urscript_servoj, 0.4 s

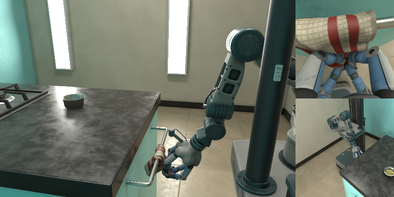R joints 16 -111 53 122 9 -28 150, 229 396 662, 8 57 -82, 61 -68 -41, 14, tips 0 -18 156, 22 0 152, 0 15 155, -19 0 155. Torso joints 515. Camera -590 312 1243, 92 20 -33, 21 -98 0
servoj([0.2830, -1.9349, 0.9198, 2.1237, 0.1487, -0.4969, 2.6153])
rq_move(233)
set_thumb([0.000, -0.018, 0.156])
set_index([0.022, 0.000, 0.152])
set_middle([0.000, 0.015, 0.155])
set_ring([-0.019, 0.000, 0.155])
set_torso([0.515])

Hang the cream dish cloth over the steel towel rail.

rq_move(92)
set_thumb([0.000, -0.061, 0.157])
set_index([0.061, 0.000, 0.157])
set_middle([0.000, 0.061, 0.157])
set_ring([-0.060, 0.000, 0.157])
